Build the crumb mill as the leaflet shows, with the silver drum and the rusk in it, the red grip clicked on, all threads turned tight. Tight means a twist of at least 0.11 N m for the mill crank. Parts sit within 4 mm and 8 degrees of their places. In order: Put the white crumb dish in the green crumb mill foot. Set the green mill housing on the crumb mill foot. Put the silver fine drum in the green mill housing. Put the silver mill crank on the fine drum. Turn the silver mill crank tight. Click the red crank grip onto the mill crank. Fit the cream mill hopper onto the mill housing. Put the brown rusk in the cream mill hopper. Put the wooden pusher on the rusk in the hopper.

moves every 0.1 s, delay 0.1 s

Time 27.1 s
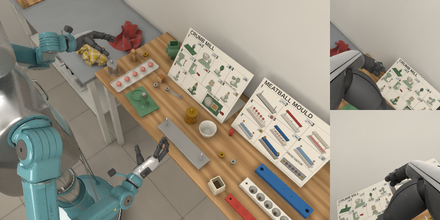C556 R491758382503518598591459505096t515488623i521606624m504606625e419738289 L450709463592536487496475403096t515512623i521394624m504394625e367740475

hold
R500502500 L500502500e501505494
R500506500e503504498 L501506499e504519479
R500512500e505509497 L503510497500501499500e513544431
R500519500e505514496 L502518499500500500500e519554389
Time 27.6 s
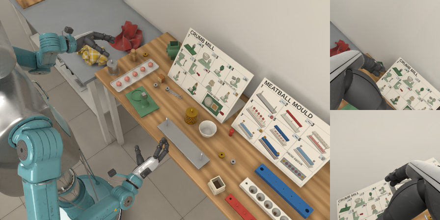C556 R491761382503517598591459505096t515488623i521606624m504606625e420740288 L450711463592536485494475403096t515512623i521394624m504394625e369749463

R500524499e505518498 L500528503e511543412
R500528499e505520499 L500533504500498501500e499530461
R500526501e504520499 L501530504500499501500e497525492
R500522502e503519499 L501526503e500523499
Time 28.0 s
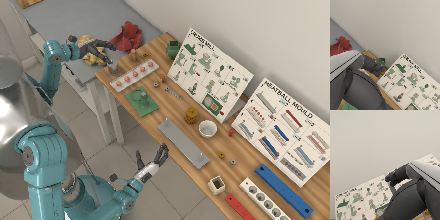C556 R491771382503517598591459505096t515488623i521606624m504606625e422748288 L450723464592537486496475403096t515512623i521394624m504394625e371764440

R500521500e502519499 L502524500499500500500e501522501
R500522499e502519499 L502524500499500500500e501522501
R500522500e503519499 L502525501499500501500e501522500
R500521501e503518499 L501524502e502522500
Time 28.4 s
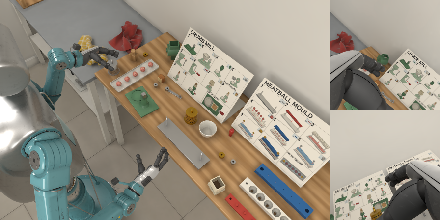C556 R491780382503517598591459505096t515488623i521606624m504606625e423756287 L451733464592538486496474404096t515512623i521394624m504394625e371773440

R500521500e502518499 L502524501e502522501
R500522499e502519499 L502526501499500501500e500523501
R500522500e503519499 L502527502e501522501
R500521501e503519499 L502527502499500501500e501523501
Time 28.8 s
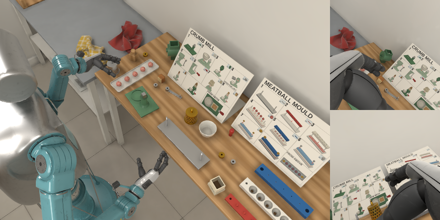C556 R491790382503518598591459505096t515488623i521606624m504606625e424764287 L452744465591539486497472404096t515512623i521394624m504394625e372783440

R500521500e503519499 L502527502499500501500e502523501
R500521500e503518499 L502527502499500502500e502523501
R500520500e503518499 L502525502e502522501
R500517500e503516498 L502521501e506521502
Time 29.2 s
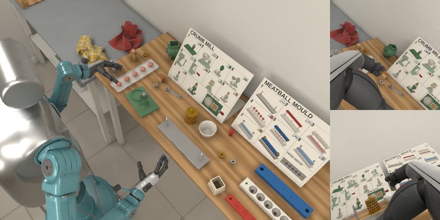C556 R491798382503517598591459505096t515488623i521606624m504606625e425772287 L453755466590540485497471404096t515512623i521394624m504394625e372792441

R500511500e503512497 L502514501e508516502
Re503505498
L500501500
hold
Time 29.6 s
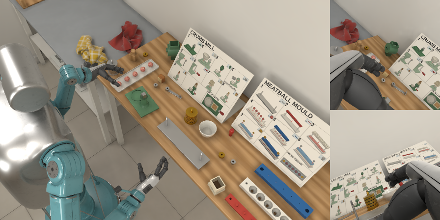C556 R491801382503517598591459505096t515488623i521606624m504606625e426774286 L453758466590540485497471404096t515512623i521394624m504394625e374796441

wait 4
Li501500500
Li502500500m501500500
Lm502500500
Li502500500
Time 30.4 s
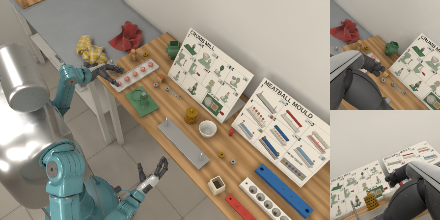C556 R491801382503517598591459505096t515488623i521606624m504606625e426774286 L453759466590540485497471404096t515512623i523395624m505394625e374796441

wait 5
Ri501500500
Ri502500500m501500500
Rm502500500
Rm502500500
Ri501500500
hold
hold
hold
R501488500 L498506506501503503500e494501515
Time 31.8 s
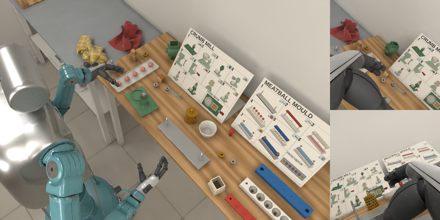C556 R491801382503517598591459505096t515488623i524605624m506606625e426774286 L453759466590540485497471404096t515512623i524395624m506394625e374796441

R503476502499500500500 L496513513502506505500e486501532
R516473513493501502500 L492519522503509507500e474499546
R530477523487501504500 L489522527504511509500e464495554
R540484530484502505500 L483522532506513509500e455491553
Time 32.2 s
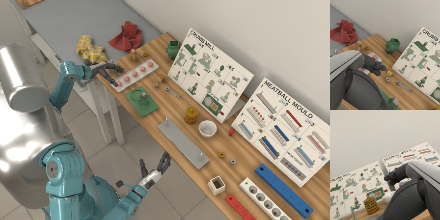C556 R497792386503526596592462508096t515488623i524605624m506606625e430774285 L450766473584550477489475404096t515512623i524395624m506394625e364796458

R544491532482502505500 L479520535506514507500e451490542
R545495534481502506500 L473515536507515505500
R545497534481502506500 L469510536507515503500
R546498534481503506500 L466503534508514501500
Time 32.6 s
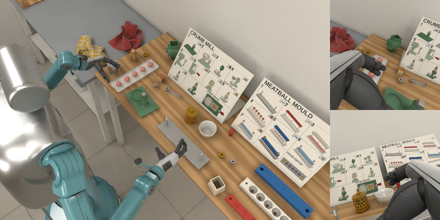C556 R515790400502550586595472514096t515488623i524605624m506606625e450779296 L439773488573559466470483406096t515512623i524395624m506394625e343791472

R546497534481503505500 L464497532509513498500
R546497533481502505500 L466491528510511496500
R546498533481502505500 L469488523509509496500
R547498534481502505500 L476489517507506496500
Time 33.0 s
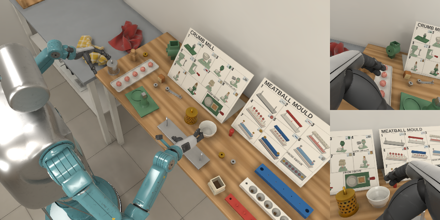C556 R534790413499571570597484517096t515488623i524605624m506606625e473776314 L425770499570561462455497411096t515512623i524395624m506394625e324784476

R546499535481503505500 L482492512506504497500
R546503535481503505500 L491495507
R543508534482502505500 L497498502501501500500
R534519527486501504500
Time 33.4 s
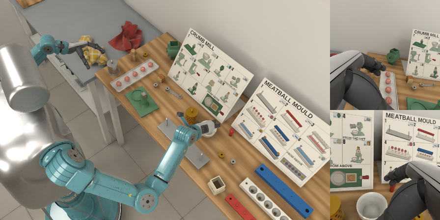C556 R552792426495587550598496517096t515488623i524605624m506606625e488768341 L420768503570561463451503413096t515512623i524395624m506394625e319782476

R523529518490501502500
R511531508
R504526503
R501516500
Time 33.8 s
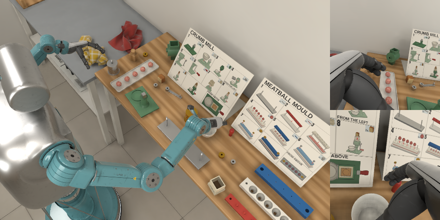C556 R558803431493590542599500516096t515488623i524605624m506606625e489766352 L420768503570562463451502413096t515512623i524395624m506394625e319782476

R500507501
hold
hold
hold
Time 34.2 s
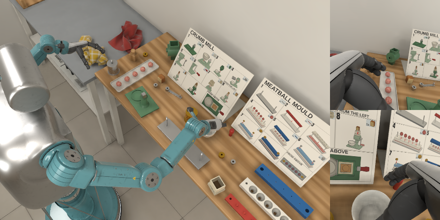C556 R558805431494590542599500516096t515488623i524605624m506606625e488767352 L420768503570561463451502413096t515512623i524395624m506394625e319782476

R499512502499500501500t500501500i500499500m500499500
R499523504
R498527505
R499522505m500499500
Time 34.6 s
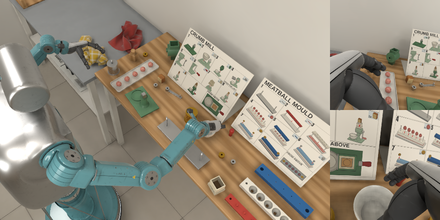C556 R558812433493591541599501516096t515489623i524604624m506606625e487768355 L420768503570561463451502413096t515512623i524395624m506394625e319782476

R499513502
R500505501
hold
Rt500507501i500494501m500497500
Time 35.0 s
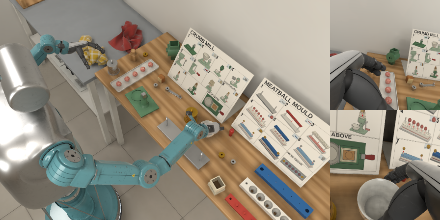C556 R557816433493591541599501516096t515489623i524604624m506605625e486769356 L420768502570561463451502413096t515512623i524395624m506394625e319782476

Rt500510501i500492501m500495500
Ri500493501m500495500
Rt500506500i500495500m500495500
Rt500506500i500495500m500495500
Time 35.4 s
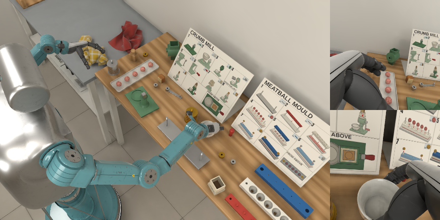C556 R557815433493591541599501516083t515499624i524596625m506599625e486769356 L420768503570561463451502413096t515512623i524395624m506394625e319782476

Rt500507500i500495500m500495500
Rt500502500i500501500m500495500
Rm500495500
Rm500495500
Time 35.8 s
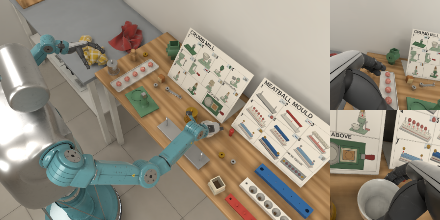C556 R558816433493591541599501516078t515501624i524596625m506594625e486769356 L420768503570561463451502413096t515512623i524395624m506394625e319782476

Rt500514501i500493501
Rt501526499i499487501m500491499
Rt502535496i499483500m500485498
Rt502533496
Ri499483500m500484498
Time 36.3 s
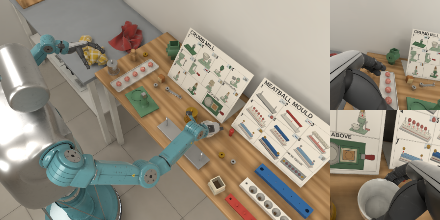C556 R558816433493591541599501516074t515505624i524594625m506593625e486769356 L420768503570561463451502413096t515512623i524395624m506394625e319782476

Rm500484499
hold
hold
R500486500
R500472500e507492493
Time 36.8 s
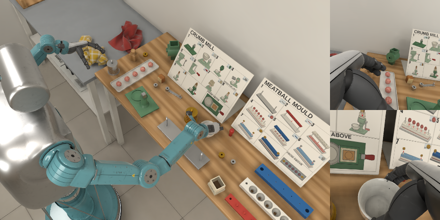C556 R557814433493591541599501516074t515505624i524594625m506593625e486769356 L420768503570561463451502413096t515512623i524395624m506394625e319782476

R500457500e510487492
R498449501e510485494
R493445505500498500500e510485497
R486449509500495500500
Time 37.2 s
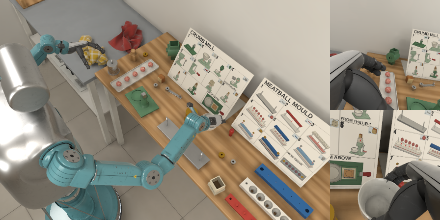C556 R556794434493591541599500517074t515505624i524594625m506593625e490763353 L420768502570561463451502413096t515512623i524395624m506394625e319782475

R474459517500491500500
R464470523500488501500
R456483528500486501500
R453493530500486500500
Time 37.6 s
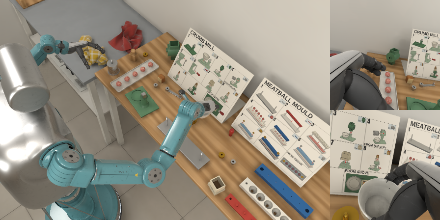C556 R543781442486591540595500532074t515505624i524594625m506593625e491761355 L420768502570561463451502413096t515512623i524395624m506394625e319782476

R452498530500485500500
R453499530500485501500
R453500530500485501500
R452500531500485500500e494502516
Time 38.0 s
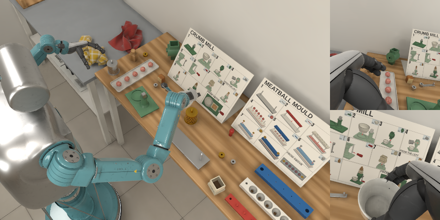C556 R522780455478591536586501551074t515505624i524594625m506593625e488764361 L420768502570562463451502413096t515512623i524395624m506394625e319782476

R452500531500485500500
R453499531500485500500
R453500530500484501500
R452500530500485501500
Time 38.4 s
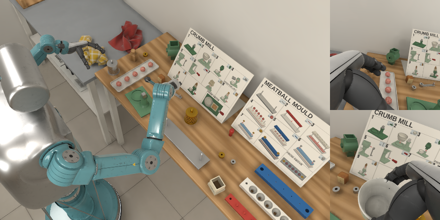C556 R502781467471591530573501569074t515505624i524594625m506593625e485764369 L420768503570562463451502413096t515512623i524395624m506394625e319782476

R453500530500485500500
R452501531501485500500
R453505530501485500500
R455513529500486500500
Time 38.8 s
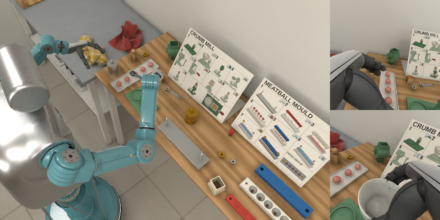C556 R482782479465591523556500583074t515505624i524594625m506593625e479764380 L420768503570562463451502413096t515512623i524395624m506394625e319782476

R463526524500488500500
R472538518500491500500
R484546509
R495546503
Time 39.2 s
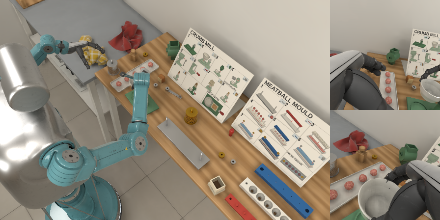C556 R470796487463591518545501589074t515505624i524594625m506593625e472767385 L420768503570562463451502413096t515512623i524395624m506394625e319782476

R499539500e494511495
R500529500
R501516500
hold
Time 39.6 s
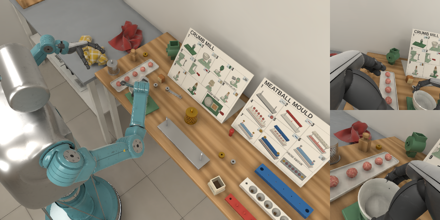C556 R469808487463591518545501589074t515505624i524594625m506593625e470771384 L420768503570561463451502413096t515512623i524395624m506394625e319782476

hold
hold
R500501499
R500503499500499500500
R500504499500499499500
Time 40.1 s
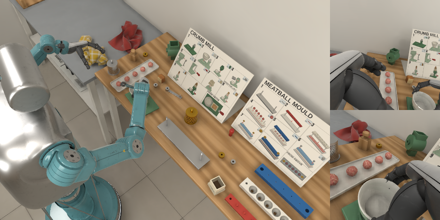C556 R469809487462591518545501589074t515505624i524594625m506593625e469771384 L420768503570561463451502413096t515512623i524395624m506394625e319782476

R499505499
R499505499500500499500
R500506499
R501506499
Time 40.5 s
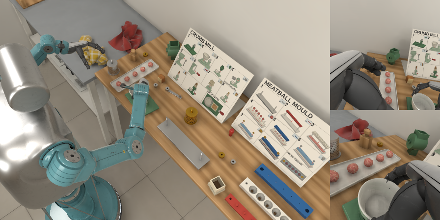C556 R469811487464591518544500590074t515505624i524594625m506593625e469772384 L420768503570561463451502413096t515512623i524395624m506394625e319782476

R500506500
R500504500
hold
hold
Rt501516500i500491501m500492500
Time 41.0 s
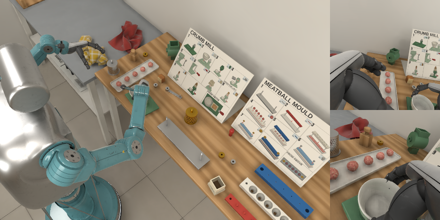C556 R469813487464591518544500590075t515504624i524595625m506594625e469772384 L420768502570561463451502413096t515512623i524395624m506394625e319782476

Rt499500500i500499500m500499500
Rt500499500i500501500m500501500
Rt500499500i500501500m500501500
Rt500499500i500502500m500502500
Rt500498500i500503500m500503500
Rt500490500i500507500m500508500
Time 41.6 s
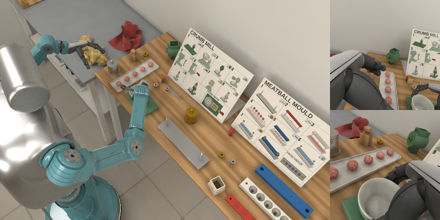C556 R469813486464591518544500590081t515501624i524598625m507596625e469773384 L420768502570561463451502413096t515512623i524395624m506394625e319782476

Ri499503501
Rt500494500i500501501m500503500
Rm500499500
R501493500t500497499i500503499m500502500
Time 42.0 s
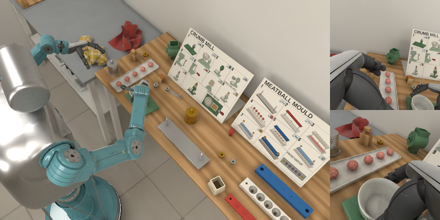C556 R469813487464591518544500590095t515492624i524602625m507602625e469773384 L420768503570561463451502413096t515512623i524395624m506394625e319782476

R502482499m500503500
R503474499
R503473498
R502479499
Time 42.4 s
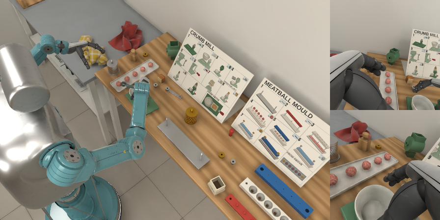C556 R470804486464591518544500590096t515489623i524603625m507605625e471770383 L420768502570561463451502413096t515512623i524395624m506394625e319782476

hold
hold
R500500500
hold
R500498500t500507501i500498500m500497500
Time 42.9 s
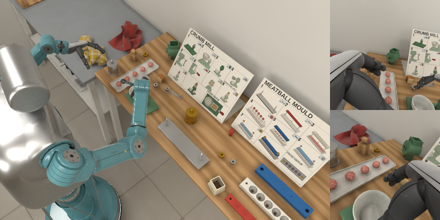C556 R471801486464591518544500590096t515489623i524603625m507605625e472769384 L420768503570561463451502413096t515512623i524395624m506394625e319782476

R501488499t500512501i500493500m500492500
R504477497500500498500t500515501i500490500m500488500
R517472489497499493500t500505500m500488500
R532475479494498488500t500505500i500493499m500495500
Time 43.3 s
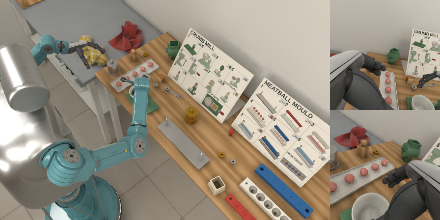C556 R472795485466592518544499590076t515503625i524593626m507595625e475767383 L420768503570561463451502413096t515512623i524395624m506394625e319782476

R541480473493497484500i500497500m500495500
R543486471492497483500i500501500m500499500
R543489471492498482500t500506500i500499500m500496500
R543490471492498482500t500501500m500499500
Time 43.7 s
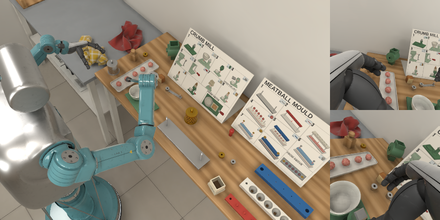C556 R490788474487599507541499591069t515506625i524590626m507589625e484760377 L420768502570561463451502413096t515512623i524395624m506394625e319782476

R542491472492497483500t500503500i500499500m500498500e518484483
R539492475493497484500t500498500i500499500m499500500
R531494480494498487500m499500500
R522496485496499491500m500501500
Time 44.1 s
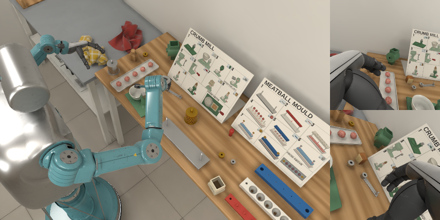C556 R507784462511599497537498593065t515508625i523588626m506588625e490755371 L420768502570561463451502413096t515512623i524395624m506394625e319782476

R512497492498500495500m501500500
hold
hold
hold
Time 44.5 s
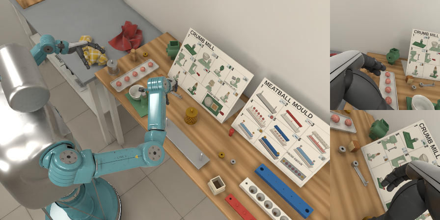C556 R512783459517598495537499593066t515506625i523588625m507588625e491754369 L420768503570561463451502413096t515512623i524395624m506394625e319782476

B503501504
B512504515
B525509531
R501502503 B537514547
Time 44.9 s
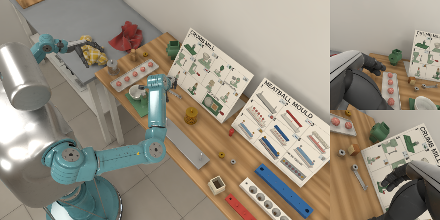C556 R511783469518598496533498595066t515506625i523588625m507588625e494754379 L417767508571562467456503410096t515512623i524395624m506394625e318782477

B546517558
B551520565
B553521568
B551520567
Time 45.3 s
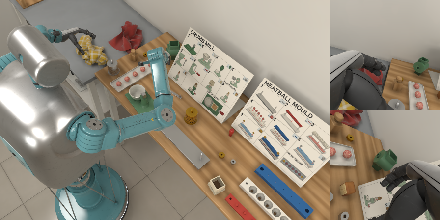C556 R502784514518598499514499599066t515506625i523588625m507588625e503754422 L403768534576562480473503404096t515512623i524395624m506394625e311782485

B547518560
B539515550
B528511536
B515506521
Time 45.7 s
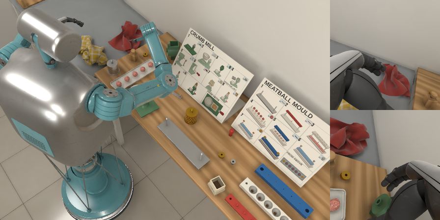C556 R489784549518598501499499600066t515506625i523588625m507588625e504754457 L388768554579561492489502401096t515512623i524395624m506394625e305782490

hold
hold
hold
hold
